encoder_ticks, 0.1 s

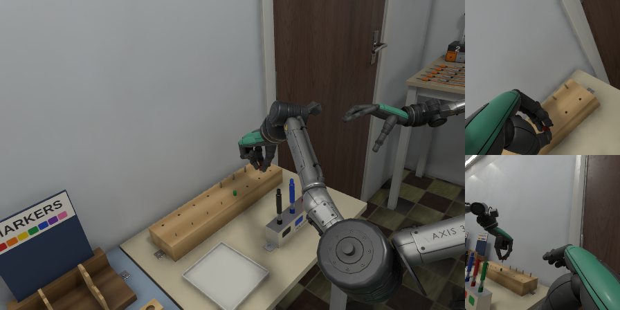R joints 29 69 -51 112 -151 -18 -119, 489 -127 141, 31 79 -53, 69 19 70, 96, tips 15 -12 123, 21 106 124, 4 106 125, -13 107 122, -28 104 102. L joints 57 38 -47 94 39 -72 31, 618 165 133, 8 -1 -100, -98 16 -8, 3, tips 15 -37 124, 24 -54 125, 7 -55 125, -10 -40 65, -22 -39 58. Torso joints 270. Base. Camera 114 709 610, 64 -57 -51, -70 -70 -10
2383,2837,1466,3323,334,1846,689,96,15,-12,123,21,106,124,4,106,125,-13,107,122,-28,104,102,2702,2478,1519,3119,2495,1234,2398,3,15,-37,124,24,-54,125,7,-55,125,-10,-40,65,-22,-39,58,270,0,0,2048

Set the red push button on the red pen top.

2383,2837,1465,3322,333,1846,689,96,15,-12,123,21,106,124,4,106,125,-13,107,122,-28,104,102,2678,2533,1545,3246,2548,1190,2395,2,15,-37,124,24,-54,125,6,-55,124,-10,-40,65,-21,-39,58,270,0,0,2048
